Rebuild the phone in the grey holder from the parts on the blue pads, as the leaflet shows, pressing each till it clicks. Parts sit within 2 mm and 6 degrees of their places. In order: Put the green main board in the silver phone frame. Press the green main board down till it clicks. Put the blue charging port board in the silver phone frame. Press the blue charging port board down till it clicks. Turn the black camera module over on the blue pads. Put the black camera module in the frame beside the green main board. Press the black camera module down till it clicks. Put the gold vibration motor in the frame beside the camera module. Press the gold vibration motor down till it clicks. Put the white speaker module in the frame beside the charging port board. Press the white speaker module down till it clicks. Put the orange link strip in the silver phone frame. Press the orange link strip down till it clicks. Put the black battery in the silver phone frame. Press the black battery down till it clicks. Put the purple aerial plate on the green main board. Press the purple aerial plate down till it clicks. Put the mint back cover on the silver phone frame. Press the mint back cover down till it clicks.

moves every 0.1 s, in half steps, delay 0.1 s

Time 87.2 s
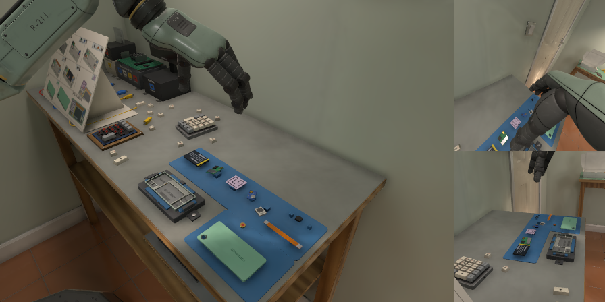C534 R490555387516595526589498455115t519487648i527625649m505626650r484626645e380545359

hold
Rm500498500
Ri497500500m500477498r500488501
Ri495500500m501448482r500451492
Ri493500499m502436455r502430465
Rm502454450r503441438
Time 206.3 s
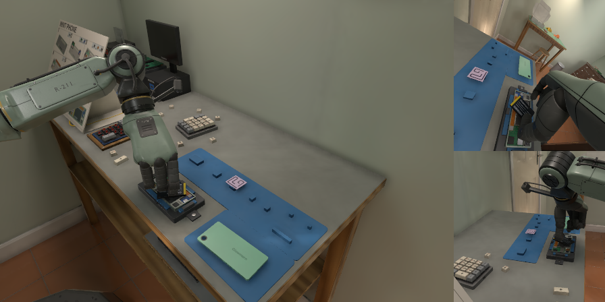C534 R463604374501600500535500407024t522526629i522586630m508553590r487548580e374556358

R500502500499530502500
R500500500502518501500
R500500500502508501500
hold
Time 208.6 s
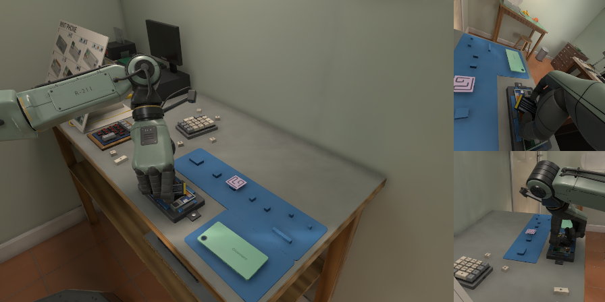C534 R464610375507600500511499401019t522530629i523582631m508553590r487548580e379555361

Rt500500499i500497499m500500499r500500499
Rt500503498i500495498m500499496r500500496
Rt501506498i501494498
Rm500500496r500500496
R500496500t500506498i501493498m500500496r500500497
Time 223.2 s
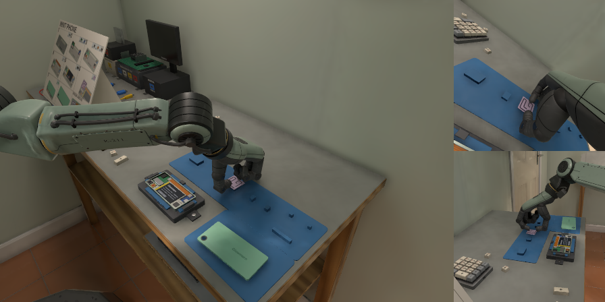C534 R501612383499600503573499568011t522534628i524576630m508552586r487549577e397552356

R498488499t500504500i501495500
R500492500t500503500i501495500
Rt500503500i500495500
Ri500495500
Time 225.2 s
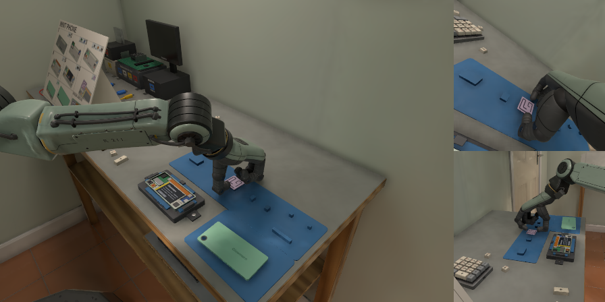C534 R502614383499600503577499564021t522528628i523584631m508553590r487548580e397552356

R500502500
hold
Rt500501500i500498500
Rt500505500i500495500
Ri500495500
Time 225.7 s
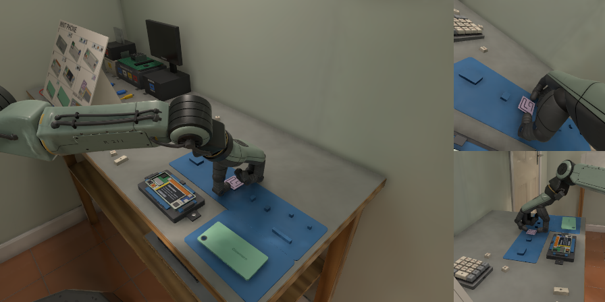C534 R502614383499600503577499564020t522529628i523583631m508553590r487548580e397552356

Ri501495500
Ri501495500
Rt500498500i500498499m500500499
Rt500499499m500500496r500500497
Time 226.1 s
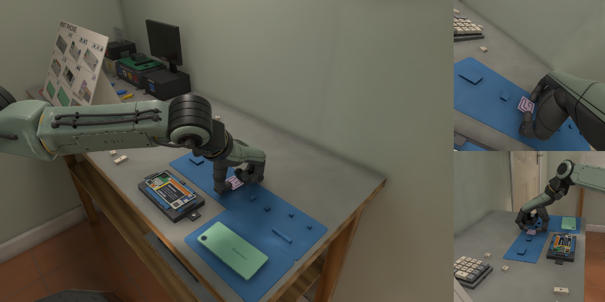C534 R502614383499600503577499564015t522532629i523579631m508553590r487548580e397552356

Rr500500496
Rm500500496
Rm500500497r500501497
R500498500
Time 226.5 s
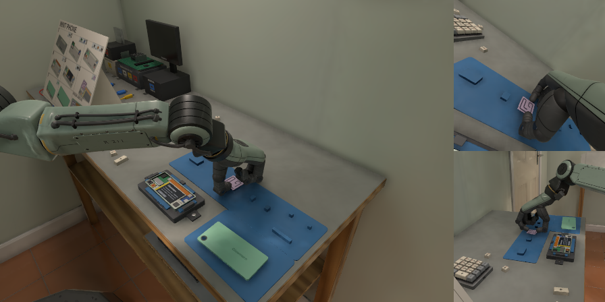C534 R502614383499600503577499564015t522531628i523578630m508553585r487549576e397552356

hold
R500498500
R500498500
R500496500
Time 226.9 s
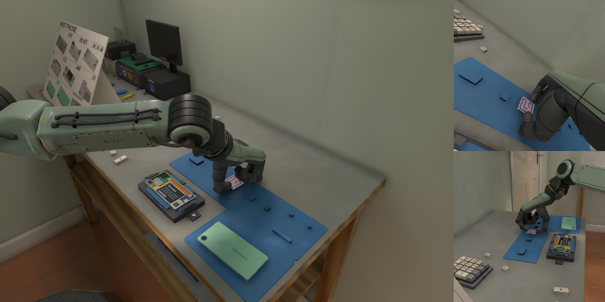C534 R502614383499600503577499564015t522531628i523578630m508553584r487550574e397552356

R500496500
R500496500
R500492500
R500488500m500500499r500500499
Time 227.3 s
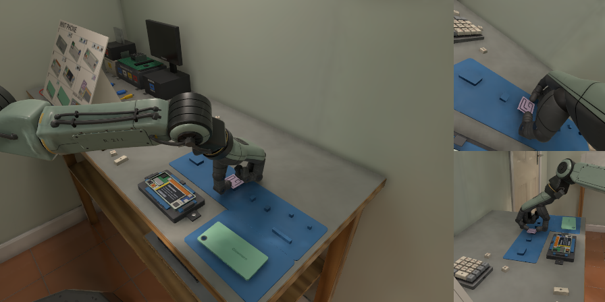C534 R502612383499600503577499564015t522531628i523578630m508553584r487550574e396552356

R498488499
R498488499
R500490500
R502492501
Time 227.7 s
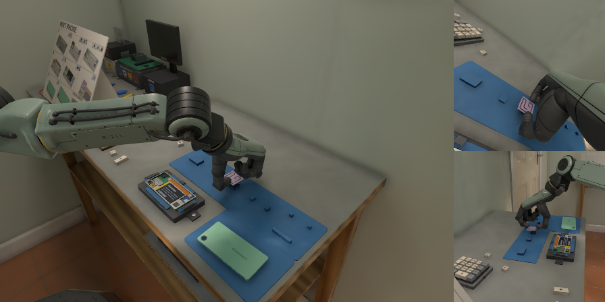C534 R502610383499600503577499564015t522531628i523578630m508553583r487549573e396552356

hold
R500498500
hold
hold
R492486500501520496500
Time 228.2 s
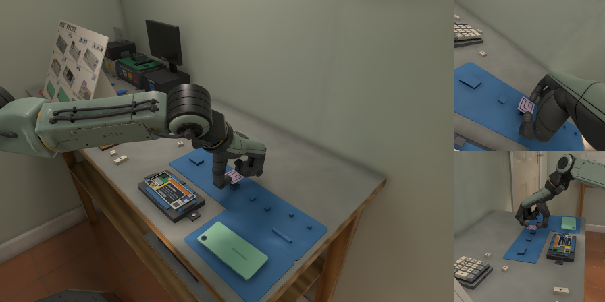C534 R502609383499600503577499564015t522531628i523578630m508553583r487549573e396552356

R481474501502540492500
R471474500504550487500
R466480501505552483500
R466486501506548481500
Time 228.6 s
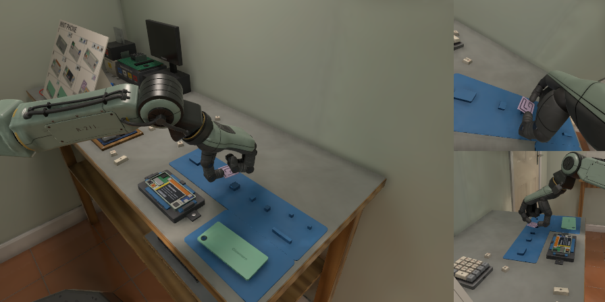C534 R498605383507600505592492539015t522531628i523578630m508553583r487549573e385555356

R470490502507544483500
R471494500508540486500
R469496499510538488500
R468496501509538490500
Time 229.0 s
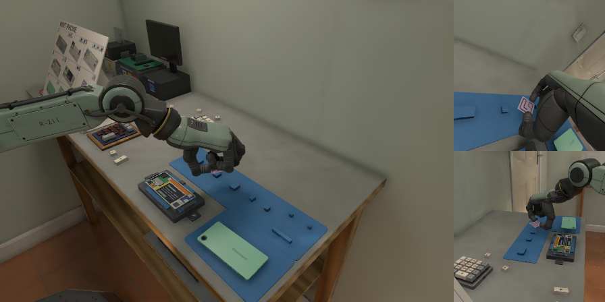C534 R491602383521597506598478503015t522531628i523578630m508553583r487549573e365556354

R468496501510538493500
R468496501512538495500
R466498501513540500500
R462498501512544501500
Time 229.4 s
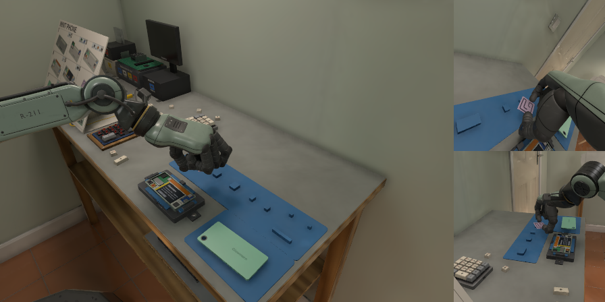C534 R484601383527596507593476472015t522531628i523578630m508553583r487549573e359556351

R454500501514548502500
R448502499513552504500
R440506499511554512500
R433510501509550519500
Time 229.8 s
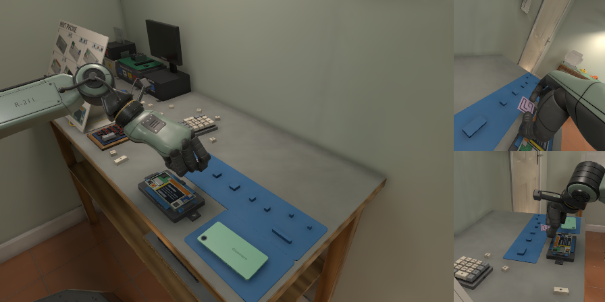C534 R472602383527596506576483437015t522531628i523578630m508553583r487549573e358555349

R430520504499532531500
R434528506492512541500
R455530504492502533500
R477528501494500519500
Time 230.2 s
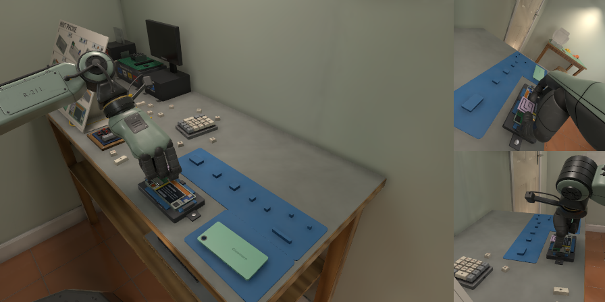C534 R458607383507600501568496427015t522531628i523578630m508553583r487549573e362556350

R489520501497500512500
R496510501
R498504501
R498504499
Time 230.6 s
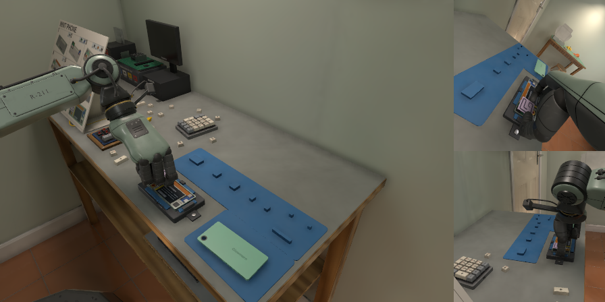C534 R456610383502600499568498427015t522531628i523578630m508553583r487549573e363556351

R498502499
hold
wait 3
R499500502
hold
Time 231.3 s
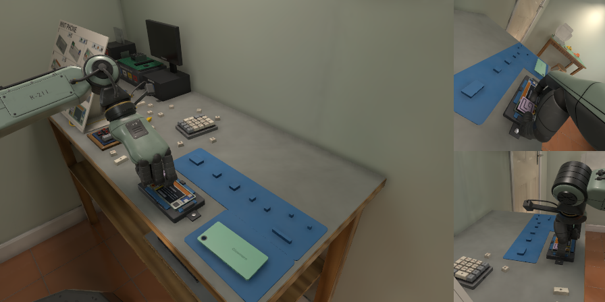C534 R456610383502600499568498427015t522531628i523578630m508553583r487549573e363556351

R499504502
R500506500
R500504500
R500502500t501500500
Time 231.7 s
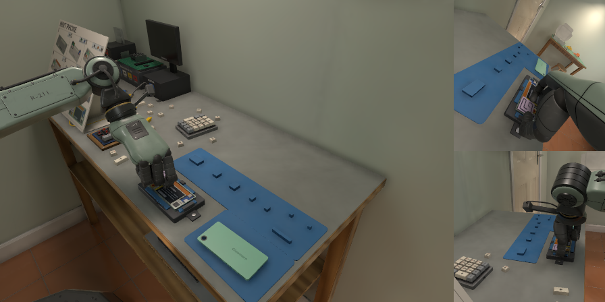C534 R456611384502600499568498427015t522531628i523578630m508553583r487549573e363556351

R500502500
Rt500499500i500501500
hold
Rt500498500i500502500
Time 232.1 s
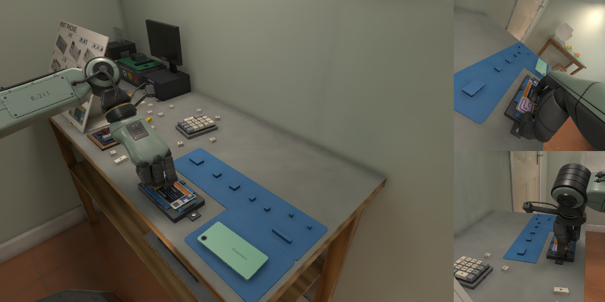C534 R456611384501600499568498427016t522530628i523579630m508553583r487549573e363556351

hold
Rt500498500i500502500
Rt500499500
Rt500501500
R500494500
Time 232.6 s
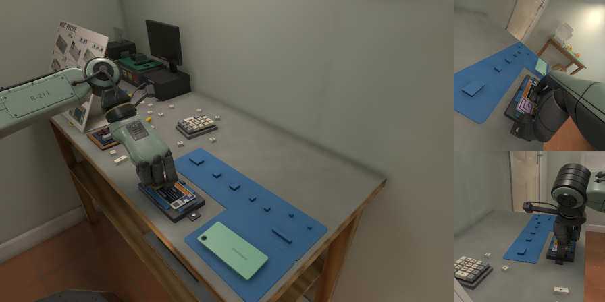C534 R456611384502600499568498427019t522528628i523581630m508553583r487549573e363556351

R499490502
R492490512504500499500i499502500m500500503r500499503
R485492523507500496500m500500505r500499504
R485494523508500494500m500500505r500499505
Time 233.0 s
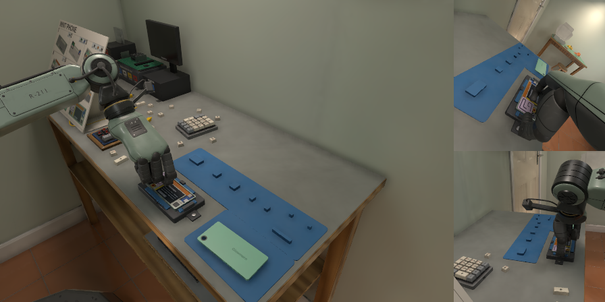C534 R455609386503600502568500427019t522530628i523583630m508553585r487549576e362556350

R491496518506500495500m500500504
R495498511r500500502
R498500506r500500501
Rr500500501
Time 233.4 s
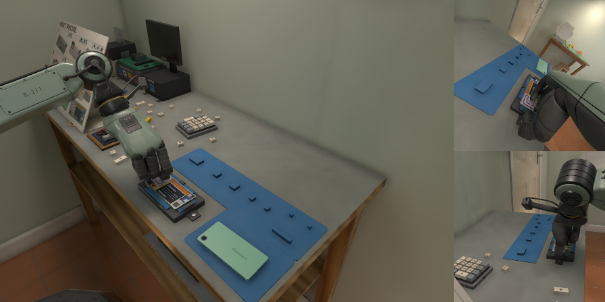C534 R453608389505600504568500427019t522530628i523583630m508553589r487548579e362556349

hold
hold
R500504500
R500508500
R500512500
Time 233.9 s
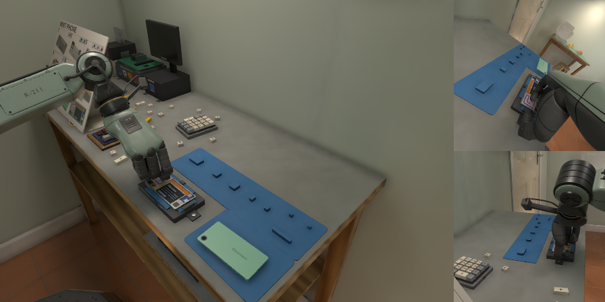C534 R453609389505600504568500427019t522530628i523583630m508553589r487548580e362556349

R498512499
R498516499
R500520500t500500501
R500528500i500501502
